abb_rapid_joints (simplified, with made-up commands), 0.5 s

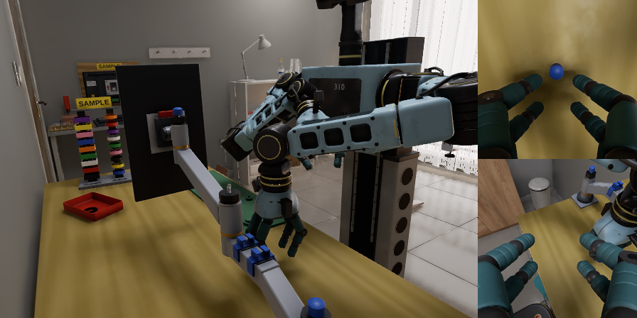R joints 51 6 -68 132 29 -82 126, 310 174 986, 37 75 -56, 90 -44 0, 48, tips 19 -32 131, 19 32 131, -19 32 131, -19 -32 131. L joints 94 50 -105 107 -91 78 -131, 459 201 825, 0 0 -100, -99 12 0, 32, tips 18 24 131, 19 -24 131, -19 -24 131, -19 24 131. Torso joints 616. Base. Camera 794 665 1180, -47 -84 -27, -87 49 -4
T_ROB_R: MoveAbsJ [51.0,5.7,-68.2,131.5,29.3,-82.2,126.4], v10, fine, tool0;
T_ROB_R: g_MoveTo 48.4;
T_ROB_R: Set_thumb [18.6,-32.4,131.2];
T_ROB_R: Set_index [18.6,32.2,130.9];
T_ROB_R: Set_middle [-18.6,32.0,130.9];
T_ROB_R: Set_ring [-18.6,-32.2,130.9];
T_ROB_L: MoveAbsJ [94.0,50.3,-104.9,106.6,-91.3,78.0,-130.6], v10, fine, tool0;
T_ROB_L: g_MoveTo 32.3;
T_ROB_L: Set_thumb [18.4,24.3,131.0];
T_ROB_L: Set_index [18.6,-24.2,131.2];
T_ROB_L: Set_middle [-18.6,-24.5,131.3];
T_ROB_L: Set_ring [-18.6,24.1,131.1];
Set_torso [616.0];
Set_base [0.0,0.0,0.0];

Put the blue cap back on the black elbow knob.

T_ROB_R: g_MoveTo 48.8;
T_ROB_R: Set_thumb [18.6,-32.7,131.2];
T_ROB_R: Set_index [18.6,32.5,130.9];
T_ROB_R: Set_middle [-18.6,32.3,131.0];
T_ROB_R: Set_ring [-18.6,-32.1,130.9];
T_ROB_L: MoveAbsJ [91.0,49.2,-106.1,104.7,-93.7,75.0,-130.8], v50, fine, tool0;
T_ROB_L: g_MoveTo 28.3;
T_ROB_L: Set_thumb [18.4,22.2,131.6];
T_ROB_L: Set_index [18.6,-22.8,131.4];
T_ROB_L: Set_middle [-18.6,-22.9,131.5];
T_ROB_L: Set_ring [-18.6,22.2,131.3];
Set_base [-0.1,0.1,0.0];
